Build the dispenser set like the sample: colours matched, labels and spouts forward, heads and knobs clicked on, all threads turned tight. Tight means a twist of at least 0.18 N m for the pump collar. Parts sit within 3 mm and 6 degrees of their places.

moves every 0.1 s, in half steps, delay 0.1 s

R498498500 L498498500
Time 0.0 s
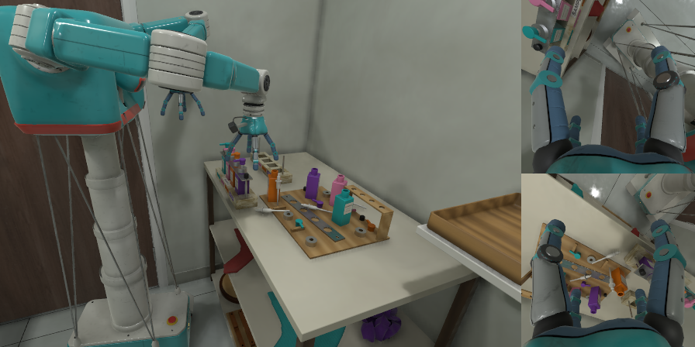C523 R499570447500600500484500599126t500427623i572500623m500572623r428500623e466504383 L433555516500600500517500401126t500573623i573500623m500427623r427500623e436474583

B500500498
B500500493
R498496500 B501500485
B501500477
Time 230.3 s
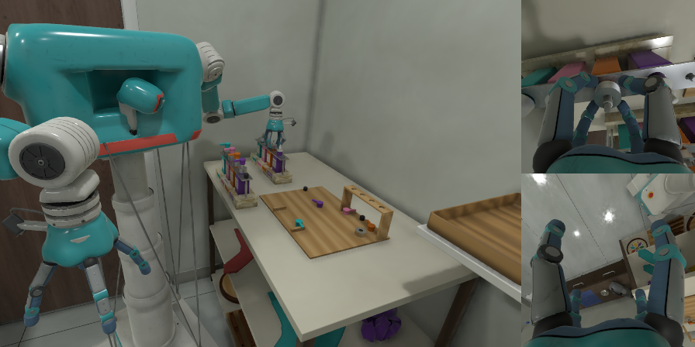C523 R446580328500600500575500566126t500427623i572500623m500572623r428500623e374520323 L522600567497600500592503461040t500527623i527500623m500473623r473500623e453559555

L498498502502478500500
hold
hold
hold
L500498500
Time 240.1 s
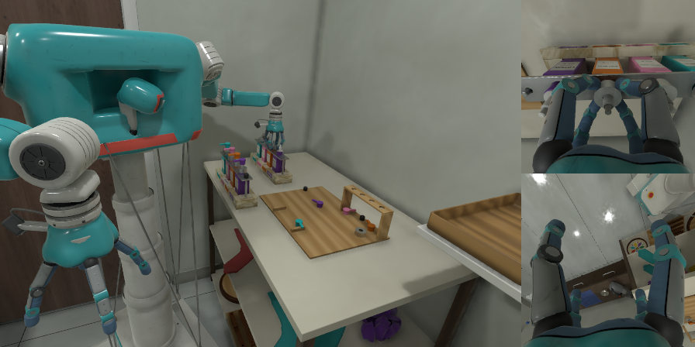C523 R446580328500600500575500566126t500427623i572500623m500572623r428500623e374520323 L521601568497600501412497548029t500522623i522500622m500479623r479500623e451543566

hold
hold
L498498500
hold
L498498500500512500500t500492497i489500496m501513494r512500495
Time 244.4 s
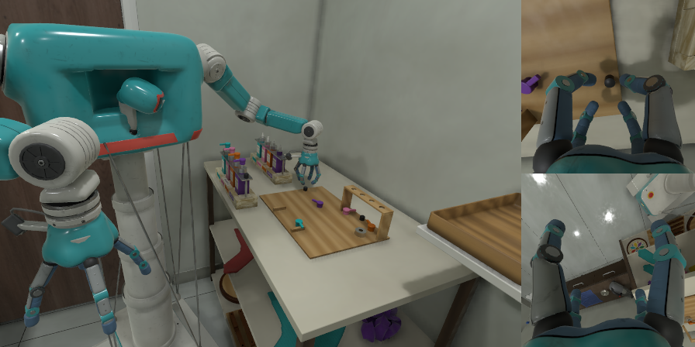C523 R446580328500600500575500566126t500427623i572500623m500572623r428500623e374520323 L555621519498600502417497555044t500528623i529500623m500471623r471500623e492554550

L501530504t500495500i495500500m500506500
L501538504t500496500i495500500m500505500r505500500
L499530504t500497499i496500499m500505499r504500499
L500518502t500493497i490500496m500511496r510500496
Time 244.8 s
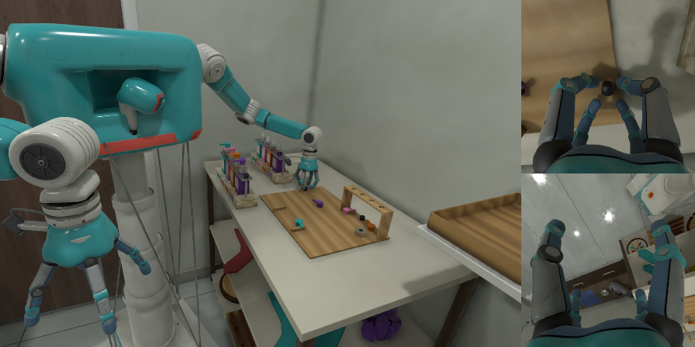C523 R446580328500600500575500566126t500427623i572500623m500572623r428500623e374520323 L555628520498600502417497556032t500523623i523500623m500478623r477500623e492557548

Lt500498499i497500499m500504499r503500499
Lt500494498i492500497m500508497r508500497
Lt500501501i500500501m500499501r499500501
Lt500503502i503500502m500495502r496500502
Lt500504502
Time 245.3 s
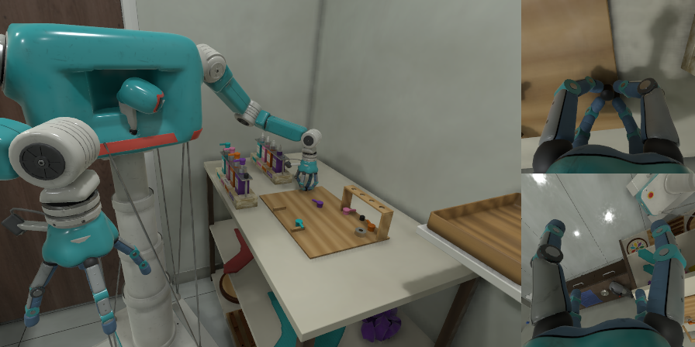C523 R446580328500600500575500566126t500427623i572500623m500572623r428500623e374520323 L555629520498600502417497556020t500518621i517500621m500484621r483500621e492557547

Lt500499502i500500502m500501502r500500502
Lt500496501i496500501r503500501
Lt500495500m500505500r504500500
Lt500494500i494500500m500506500r505500500
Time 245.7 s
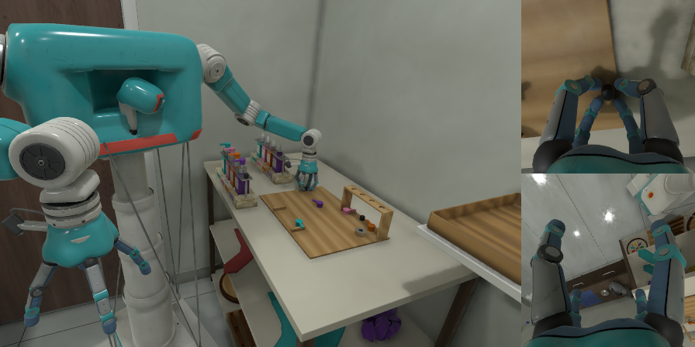C523 R446580328500600500575500566126t500427623i572500623m500572623r428500623e374520323 L555629520498600502417497556023t500519624i518500624m500482624r481500623e492557547

Lt500494500i494500500m500506500r505500500
Lt500494500i494500500m500506500r505500500
Lt500499499m500502499r505500500
Lt500497498i497500498m500504498r502500499
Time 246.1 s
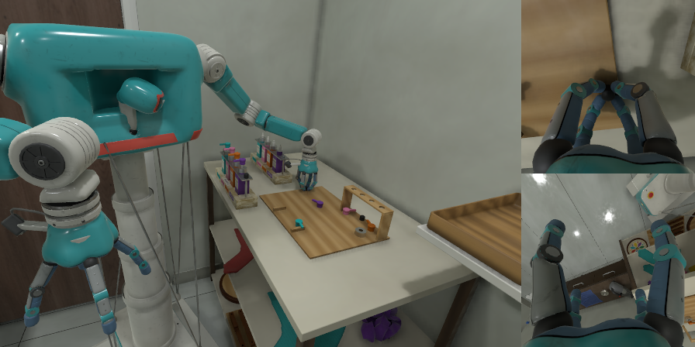C523 R446580328500600500575500566126t500427623i572500623m500572623r428500623e374520323 L555629520498600502417497556014t500514625i514500624m500486625r485500624e492557547

Lt500492496i490500495m500511495r508500496
Lt500488494i485500491m500517491r514500492
Lt500486493i481500489m500520489r517500490
L498486502
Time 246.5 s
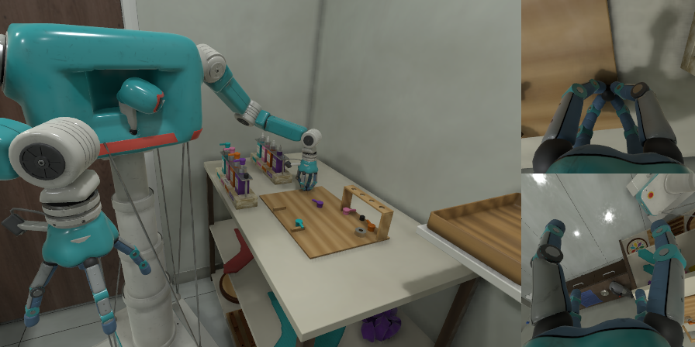C523 R446580328500600500575500566126t500427623i572500623m500572623r428500623e374520323 L555629520498600502417497556013t500513624i513500624m500487624r486500623e492557547

L497468506500498498500r516500491
L491438517t500491496i487500494m500514493r511500495
L482414529500496500500
L474398540498496502500
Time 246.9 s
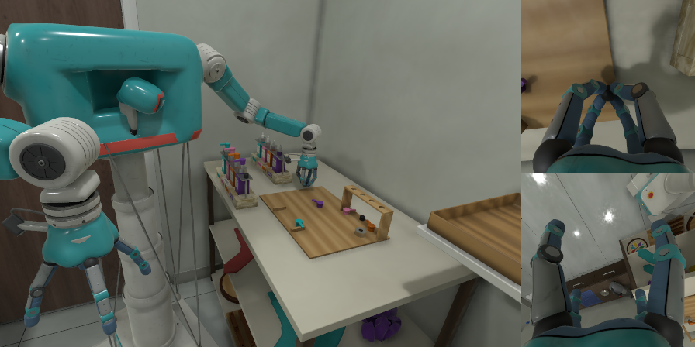C523 R446580328500600500575500566126t500427623i572500623m500572623r428500623e374520323 L554620523499600502416498554013t500513624i513500624m500487624r487500623e490551553

L471392548498494502500t500489494i485500492m500516491r513500493
L471390550500494500500t500488493i484500490m500517490r515500492
L473390550500494500500t500487493i482500490m500519489r516500491
L470392552500496502500e468456533
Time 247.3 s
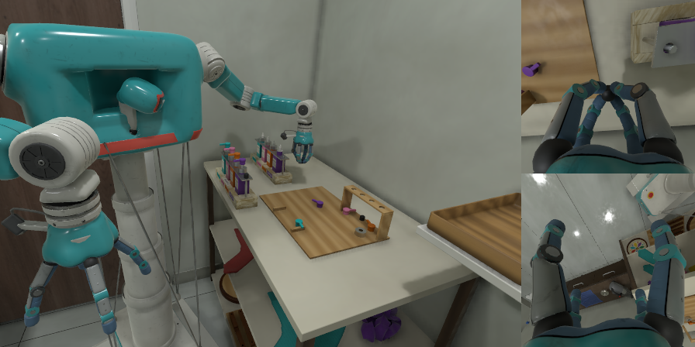C523 R446580328500600500575500566126t500427623i572500623m500572623r428500623e374520323 L548596533499600501414498550012t500513623i512500623m500487624r486500623e482540564

L470396555500496502500
L464416565500494500500
L457440578500494500500
L448468594500494500500
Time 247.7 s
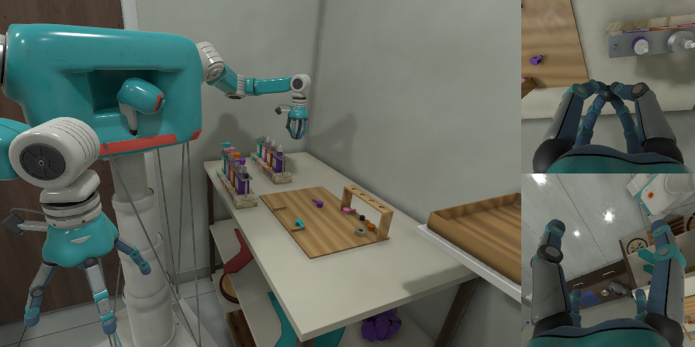C523 R446580328500600500575500566126t500427623i572500623m500572623r428500623e374520323 L541576546498600500412498547012t500513623i513500623m500487624r487500623e472532570

L442490607502494500500t500489495i485500492m500516491r513500493
L439498611502494500500t500491496i487500494m500514493r511500495
L441500609500494500500
L442502607500494500500t500490495i487500493e444512494
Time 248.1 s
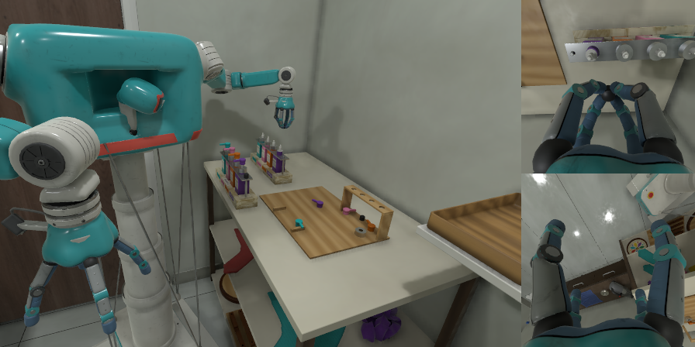C523 R446580328500600500575500566126t500427623i572500623m500572623r428500623e374520323 L528574569498600500410498543013t500513624i513500624m500487624r486500623e456528572

L442504607502494500500r511500494e455516492
L442516605502494500500e462504495
L444526606502494500500t500489494i486500492m500516491r513500493e475516491
L447536600500494500500e486522489
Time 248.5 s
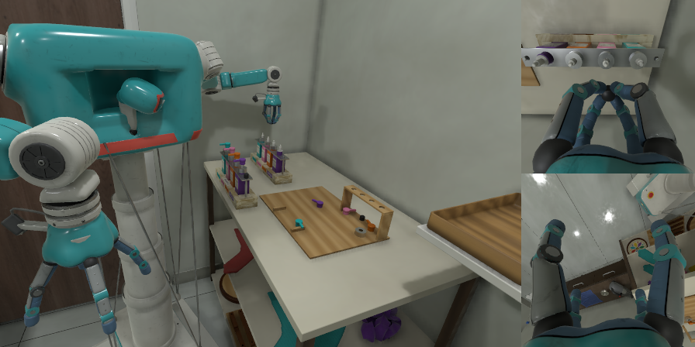C523 R446580328500600500575500566126t500427623i572500623m500572623r428500623e374520323 L515576592498600500408498539013t500513624i513500624m500487624r486500623e447532570

L451548589500494500500t500488494i485500492r514500493e493518493
L463562568502496500500t500487494i483500491m500518490r515500492e502528490
L476572542502498500500t500487493i482500490m500519489r516500491e513542486
L490562521e513536486
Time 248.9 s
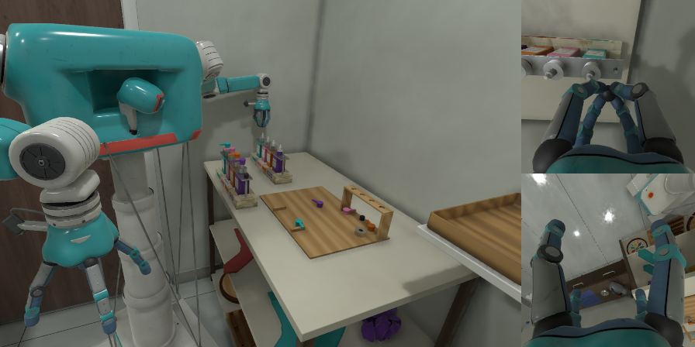C523 R446580328500600500575500566126t500427623i572500623m500572623r428500623e374520323 L505588609498600499407498535012t500513624i512500623m500487624r486500623e448538568

L497542506
L500520500
hold
Lt500491496i487500494m500514493r511500495
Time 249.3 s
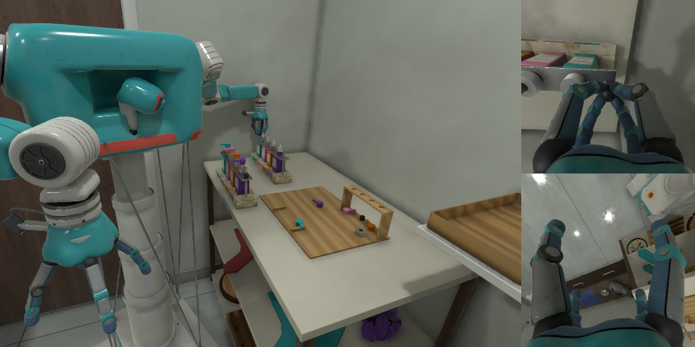C523 R446580328500600500575500566126t500427623i572500623m500572623r428500623e374520323 L504597610497600499406498535012t500513624i512500623m500487624r486500623e448541566

hold
Li488500494
L501504496m500513494r510500495
L503510494t500491495i489500494m500512494
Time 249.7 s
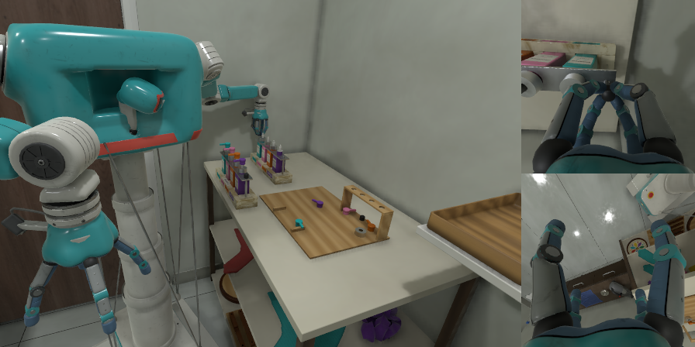C523 R446580328500600500575500566126t500427623i572500623m500572623r428500623e374520323 L505597610498600500406498535013t500513624i513500624m500487624r486500623e448541566

L503512496t500492496r509500496
L500512498500498502500i490500495m500512494
L498510500
L500508500500500500500m500511494
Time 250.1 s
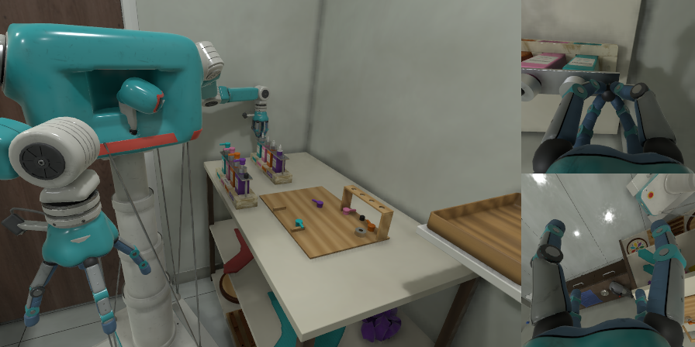C523 R446580328500600500575500566126t500427623i572500623m500572623r428500623e374520323 L505599609497600500406497535013t500513624i513500624m500487624r486500623e449542566

hold
L500500500
hold
hold
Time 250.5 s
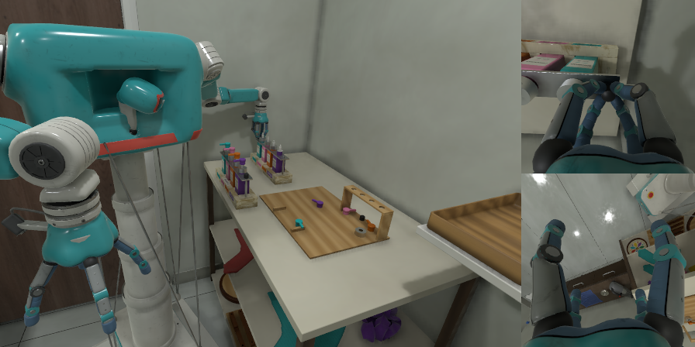C523 R446580328500600500575500566126t500427623i572500623m500572623r428500623e374520323 L505601609497600500406497535013t500513624i513500624m500487624r486500623e449543565

Lt500494497i493500497m500508496r506500497
Lt500498499i498500499m500503499r502500499
Lt500501500i501500500m500499500r499500500
L500496500t500502500i502500500m500498500r498500500
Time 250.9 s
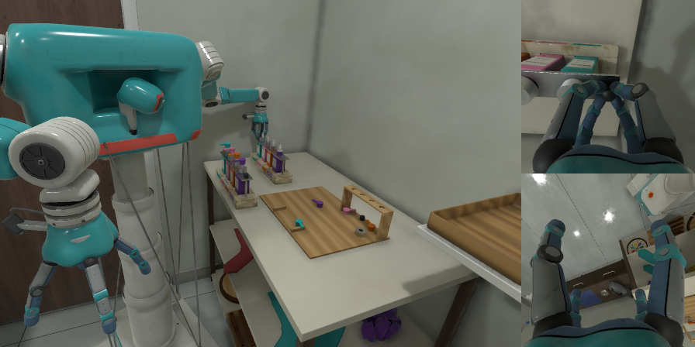C523 R446580328500600500575500566126t500427623i572500623m500572623r428500623e374520323 L505601609497600500406497535014t500514624i513500624m500486624r485500623e449543565

L500488500t500503500i503500500m500497500r497500500
L500480502t500504500i504500500m500496500r496500500
L500476502t500504499i504500499m500496499
L500478500t500502499r499500500
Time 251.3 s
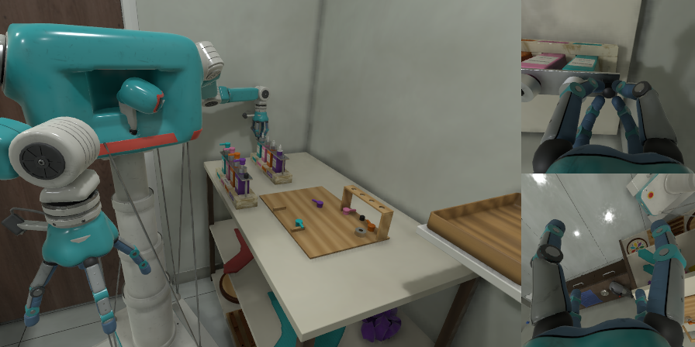C523 R446580328500600500575500566126t500427623i572500623m500572623r428500623e374520323 L505598610497600500406497535021t500518624i517500624m500483624r482500623e449541566

Lm500499499
hold
L500498502
hold
Lt500496500i496500500m500504500r504500500
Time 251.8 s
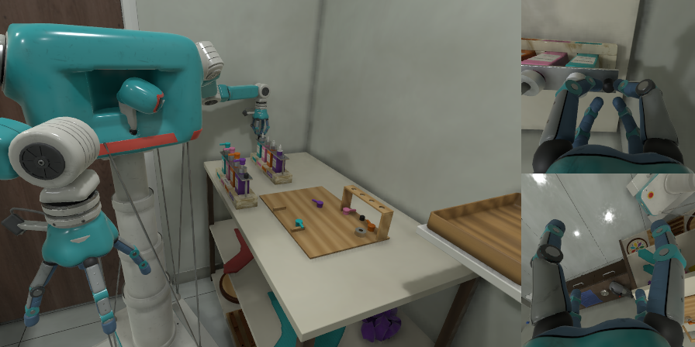C523 R446580328500600500575500566126t500427623i572500623m500572623r428500623e374520323 L505596610497600500406497535024t500519623i519500623m500482623r482500623e449541566

Lt500495500m500505500r505500500
Lt500495500i495500500r505500500
Lt500495500i495500500m500505500r506500500
Lt500495500i495500500m500505500r506500500
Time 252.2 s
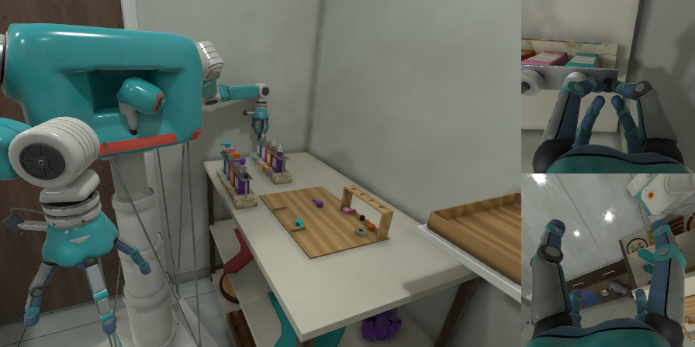C523 R446580328500600500575500566126t500427623i572500623m500572623r428500623e374520323 L505596610497600500406497535015t500514623i515500623m500486623r486500623e449541566

Lt500495500i495500500m500505500r506500500
Lt500495500i495500500m500505500r506500500
L500504500t500495500i495500500m500506500r506500500
L500508500t500495500i495500500m500506500r506500500
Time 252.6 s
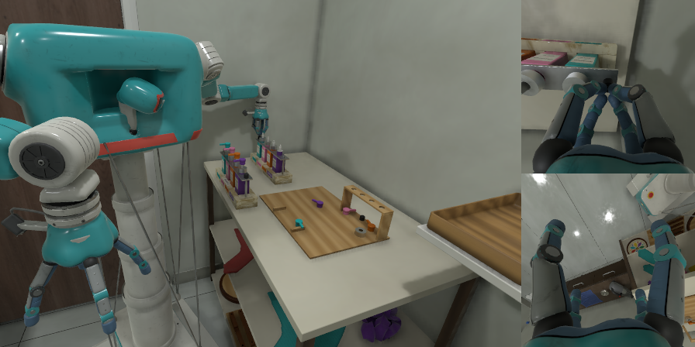C523 R446580328500600500575500566126t500427623i572500623m500572623r428500623e374520323 L505596610497600500406497535004t500509623i510500623m500491624r492500624e449541566

L500510500t500495500i494500500m500506500r505500499
L500510500t500497498i496500498m500505498r506500497
L500512500t500492495i489500493m500511493r513500492
L500516500i489500493
